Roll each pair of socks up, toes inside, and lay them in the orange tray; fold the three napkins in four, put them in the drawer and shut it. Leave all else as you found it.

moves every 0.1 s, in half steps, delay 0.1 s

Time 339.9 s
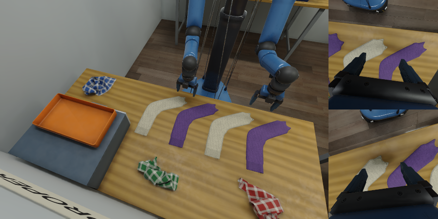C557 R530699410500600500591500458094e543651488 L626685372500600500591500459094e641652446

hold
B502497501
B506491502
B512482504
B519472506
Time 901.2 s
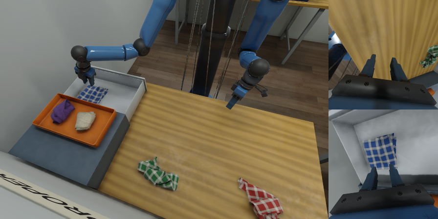C557 R384679416476597505591524467035e467642447 L582677369476596485438473427043e617656446

R582480459488500497500
R583480457488500497500
R584480455488498497500
R584482453487498496500
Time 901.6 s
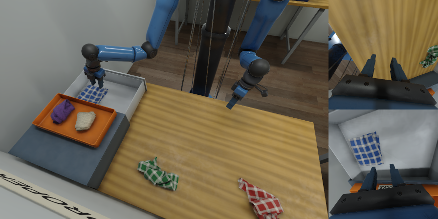C557 R401675407477597497591520465038e477648448 L583677369476596485438473427043e617656446

R582488453487500496500
R581492450486500498500
R579498448486500498500
R580504446487498496500
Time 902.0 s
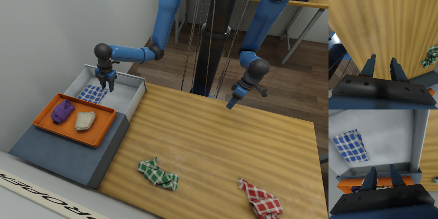C557 R419672397479597487592516464038e487651449 L582677369476596485438473427043e617656446

R579508444487498496500
R577508443487500496500
R577510443487500496500
R579510444486498498500
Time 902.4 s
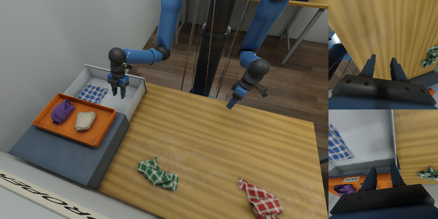C557 R436673385481596478592510463038e495654451 L583677369476596485438473427043e617656446

R579510444486498498500
R576510445486500498500
R575510442486500498500
R573514442487498496500
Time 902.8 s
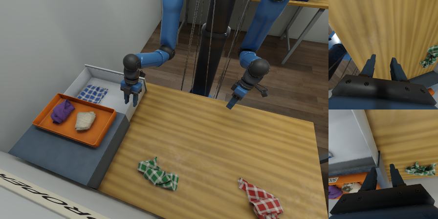C557 R453675372482593468593505463038e502655452 L583677369476596485438473427043e617656446

R564520437488498497500
R554528434492500498500
R543536431494500498500
R534542426
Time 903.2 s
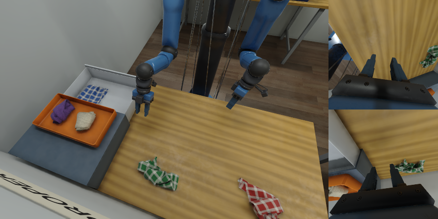C557 R468680359484591461593501463038e505655451 L583677369476596485438473427043e617656446

R526548424
R522550423
R522552423
R522552423
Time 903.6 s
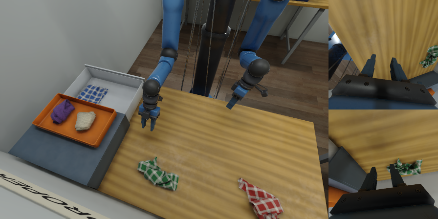C557 R474690342484590460593500463038e504653441 L582677369476596485438473427043e617656446

R520550424
R519550426
R517548432
R513546441
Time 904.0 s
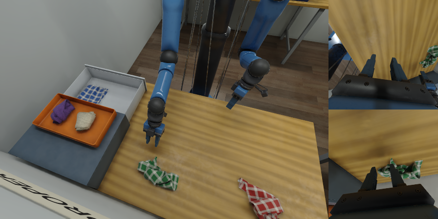C557 R480702325484590460593500463038e504647427 L583677369476596485438473427043e617656446

R507544452
R502540463
R501532475
R499524483
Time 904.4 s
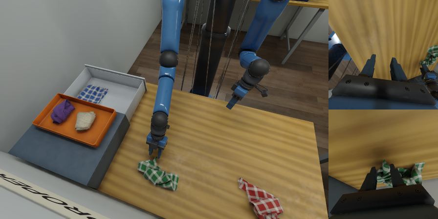C557 R482712314484590460593500463038e503638414 L583677369476596485438473427043e617656446

R499516489
R500508494
hold
R500500500
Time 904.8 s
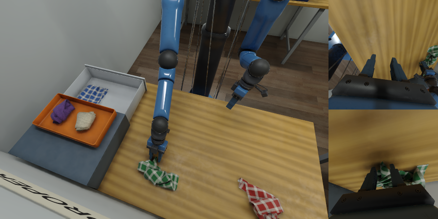C557 R482716312484590460593500463038e503634409 L582677369476596485438473427043e617656446

hold
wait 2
R500504500
R502510499
R504512499
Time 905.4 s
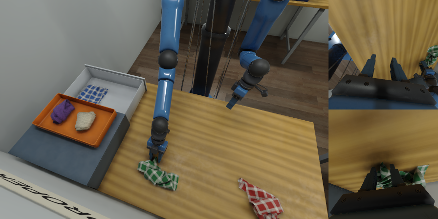C557 R482717311484590460593500463038e503633408 L583677369476596485438473427043e617656446

R504512499500500500495
R502508501
R500506500
hold
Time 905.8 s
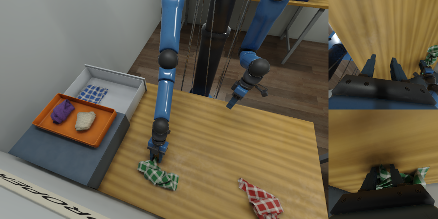C557 R483718311484590459593500463038e503631406 L583677369475596485438473427043e617656446

hold
hold
R500504500498500499494
hold
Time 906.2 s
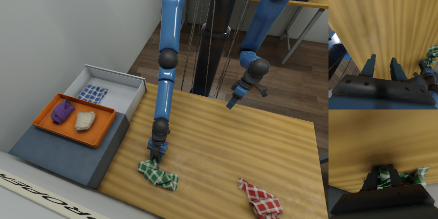C557 R482718311484590460593500463029e503631406 L583677369476596485438473427043e617656446

R501504498500500500494
R501502498
R501504498501500498495
hold
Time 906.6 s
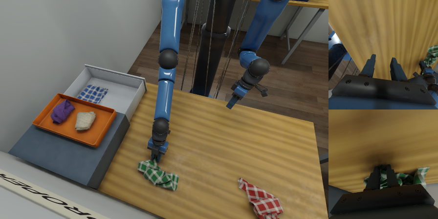C557 R483718311484590459593500463018e503632406 L583677369476596485438473427043e617656446

R500504500500500500494
hold
R502502499
hold
R502504499498500499497
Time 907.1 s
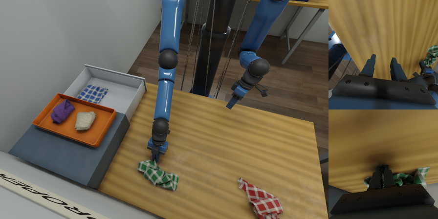C557 R482718311484590460593500463011e503631406 L582677369476596485438473427043e617656446

hold
R500504500500500500497 L500500500
hold
hold
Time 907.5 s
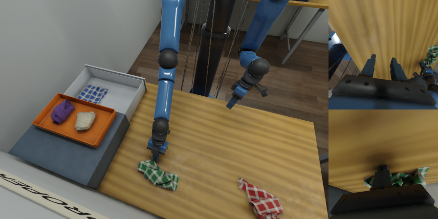C557 R482718311484590459593500463002e503632407 L583677369476596485438473427043e617656447

hold
R502504499500500500497
hold
hold
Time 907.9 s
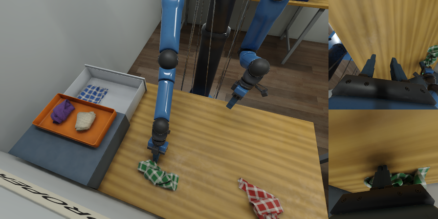C557 R482718311483590459593500463002e503631406 L583677369476596485438473427043e617656447

R502500499501498498504 L499500498500498500500
R502494499 L497500497501496502500
R501482498 L495500496503494505500
R500472500 L490500497504490507500
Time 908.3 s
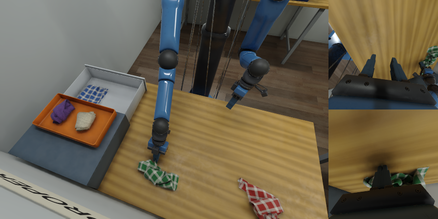C557 R483718311484590460593500464002e503632407 L582677369475596485439473426043e617656446

R502462501 L486498498505484512500
R504452499498500499500 L485498496504480514500
R505446497 L483500495506480514500
R503440497 L481502493508478515500
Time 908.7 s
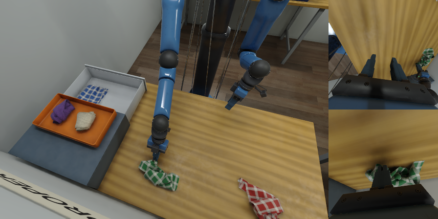C557 R483710311485590459593499464002e503636411 L579677368469594485450471419043e617656446

R504438501498500499500 L479500492508478517500
R505438504 L479500492508476517500
R508436509497502497500 L481500494508476517500
R509430511493502496500 L481498494506478516500
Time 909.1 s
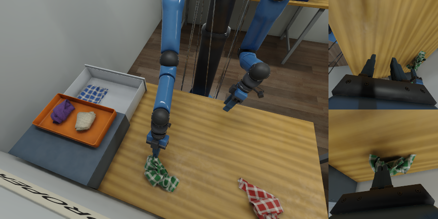C557 R484697311485589458593499464002e504639415 L575677366461591485468471410043e617656446

R510428517491502495500 L481498494506478516500
R511428520491502495500 L481500494508476517500
R511428520489504495500 L479500494508476517500
R513426520489504495500 L479500492508478517500
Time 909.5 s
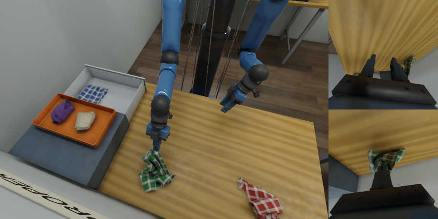C557 R486681315487587453592493462002e505643420 L571677365452586482488473404043e617656448

R512426522489502495500 L481500493508478517500
R512426522489502495500 L481500493508476517500
R512426522489504495500 L479498494508476517500
R512426522489504495500 L481498494506478516497
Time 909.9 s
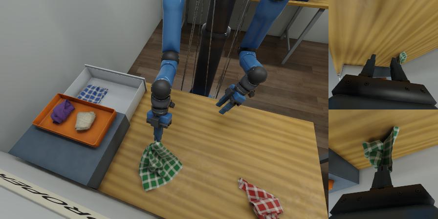C557 R489665319489583446591486461002e506646425 L566677363445581478509479403043e617655449

R513428527489502495500 L481500494506478516497
R514430531489502495500 L479500494508476517497
R515434534487504494500 L479500494508476517500
R517434536487504494500 L481500493508478517500
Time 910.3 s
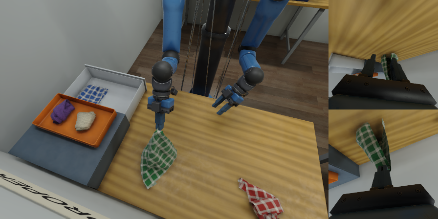C557 R492649325491579439590479461002e506647427 L562677362440575472528487405041e619655452

R518434540490502493500 L483500493506480514500
R517436542490502493500 L483498495504480514500
R517436542487504494500 L487500496505484512500
R517436542487504494500 L490500497504488509500
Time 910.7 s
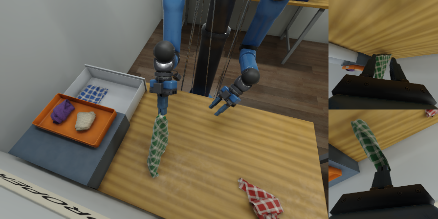C557 R496634334493573432587471461002e507648430 L558677360437569465544495410040e621654454

R516440540489504495500 L492500498503492505500
R515448534491502495500 L496500499501494502500
R513456527491502495500
R508466521493502496500
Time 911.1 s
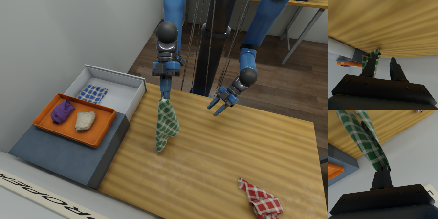C557 R499621343494567426585464461002e508648430 L556678360436567462551500414040e622654455

R506476516
R504486509498500499500
R501492502
R500498500
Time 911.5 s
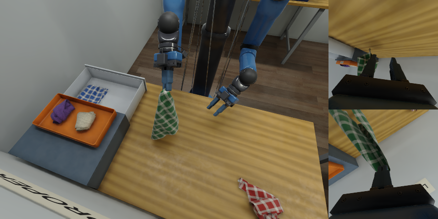C557 R501616347495564424584461462002e508648429 L556678360436567462551500414040e622654455

hold
hold
hold
hold
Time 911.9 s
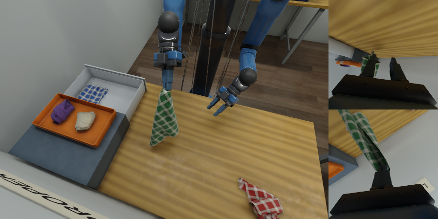C557 R501615347495564423584461462002e508648429 L556678360436567462551500414040e622654455

hold
hold
hold
hold
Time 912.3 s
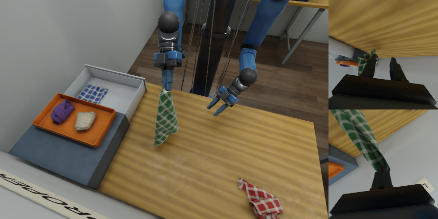C557 R501615347495564424584461462002e508648429 L556678360436567462551500414040e622654455

hold
hold
hold
hold
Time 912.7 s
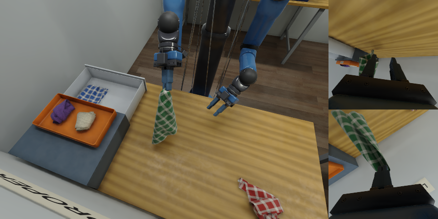C557 R501615347495564424584461462002e508648429 L556678360436567462551499414040e622654455

hold
hold
hold
hold
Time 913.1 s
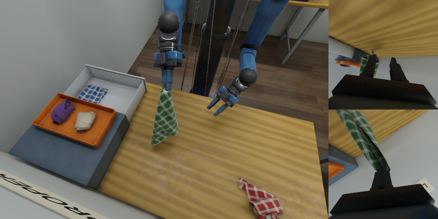C557 R501615346495564424584461462002e508648429 L556678360436567462551500414040e622654455

hold
hold
hold
hold
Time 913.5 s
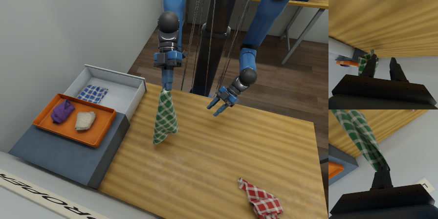C557 R501615347495564423584461462002e508648429 L556678360436567462551500414040e622654455

hold
hold
hold
hold
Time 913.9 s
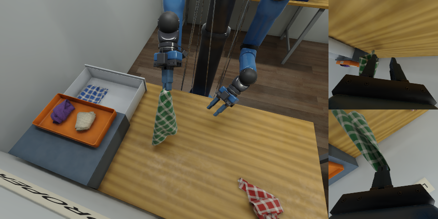C557 R501615347495564424584461462002e508648429 L556678360436567462551500414040e622654455

hold
hold
hold
hold
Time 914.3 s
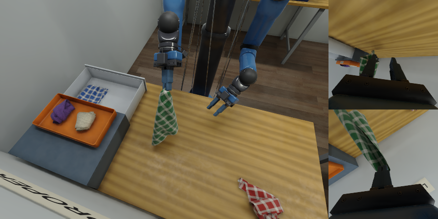C557 R501615347495564424584461462002e508648429 L556678360436567462551500414040e622654455

hold
hold
hold
hold
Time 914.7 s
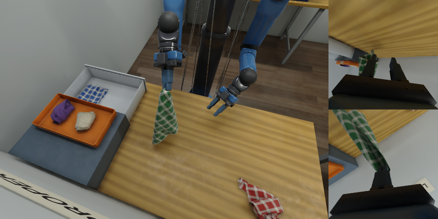C557 R501615347495564424584461462002e508648429 L556678360436567462551500414040e622654455

hold
hold
hold
hold
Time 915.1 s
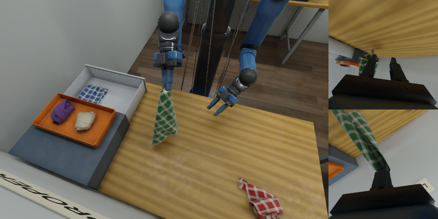C557 R501615347495564424584461462002e508648429 L556678360436567462551500414040e622654455

hold
hold
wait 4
R500498500499502498500
R500498500499504496500
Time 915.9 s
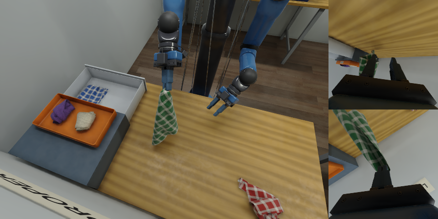C557 R501615347495564424584461462002e508648429 L556678360436567462551500414040e622654455

R502500499500506492500
R505500497499510489500
R505498497498514485500
R507498496497516480500
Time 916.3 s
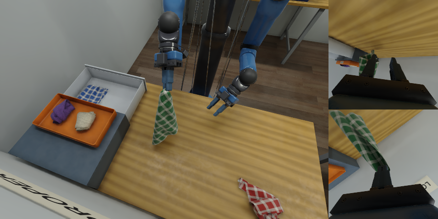C557 R501615346495564423580456458002e508648429 L556678360436567462551499414040e622654455

R507498496498518479500
R507500496498520477500
R507500496499520475500
R508498494499520475500
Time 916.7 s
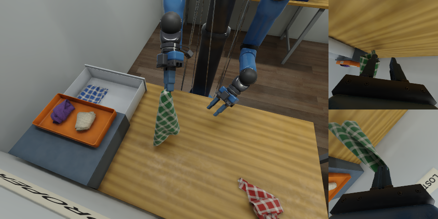C557 R503615345494564423565444449002e509648429 L556678360436567462551499414040e622654455

R508498494499520475500
R508500494499520475500
R507500496496520476500
R507498496496522476500
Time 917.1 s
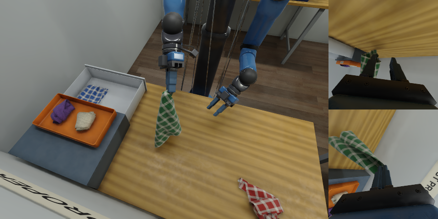C557 R504615344495564424545433441002e510647427 L556678360436567462551500414040e622654455

R507498496499522475500
R508500494499520475500
R508500494498520477500
R507498496498520477500
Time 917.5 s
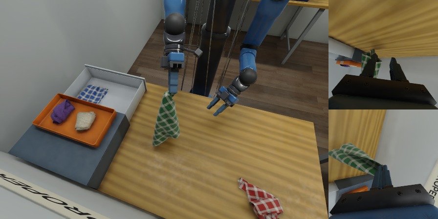C557 R506615343495564423521426436002e510647427 L556678360436567462551499414040e622654455

R507498496497520474500
R508498494497520474500
R508500494498522477500
R508498494498522477500
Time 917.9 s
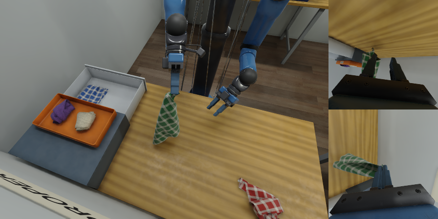C557 R508615341495564423497423436002e511647426 L556678360436567462551500414040e622654455

R507498496499520475500
R507498496499520475500
R507500496498518479500
R507500496497516480500
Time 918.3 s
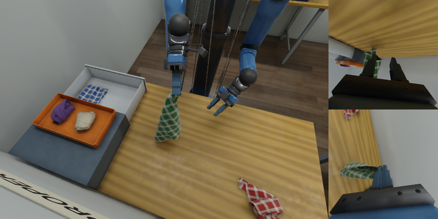C557 R509615340495564424472426439002e512646425 L556678360436567462551500414040e622654455

R505500497499514483500
R505498497500512485500
R502498499498508491500
R501500498499504496500
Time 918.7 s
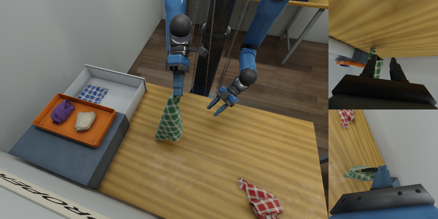C557 R511615339495564424456430444002e513646425 L556678360436567462551499414040e622654455

R500500500
hold
hold
hold
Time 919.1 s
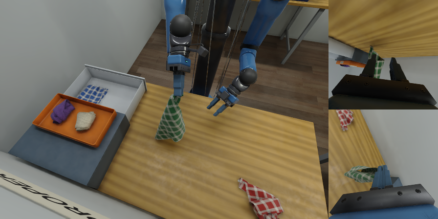C557 R511615339495564424454431445002e513646425 L556678360436567462551500414040e622654455

hold
hold
hold
hold
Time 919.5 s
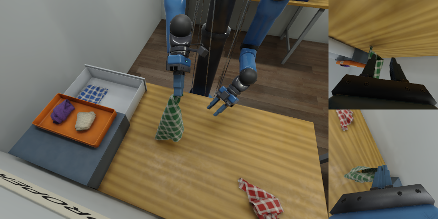C557 R511615339495564424454431445002e513646425 L556678360436567462551500414040e622654455

hold
hold
hold
hold
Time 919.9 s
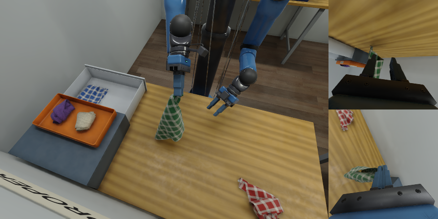C557 R511615339495564424454431445002e513646425 L556678360436567462551500414040e622654455

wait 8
L494494498499498502500
L490488499496498505500
L482480497493494509500
L473472494492492512500
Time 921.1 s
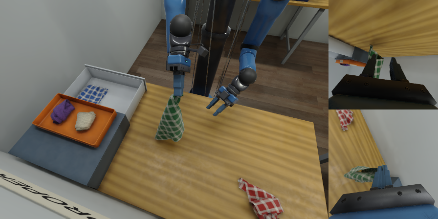C557 R511615339495564424454431445002e513646425 L555676359436566461551499414040e622654455

L463464491489488518500
L457456490484486520500
L453452491484486520500
L451450490483484522500
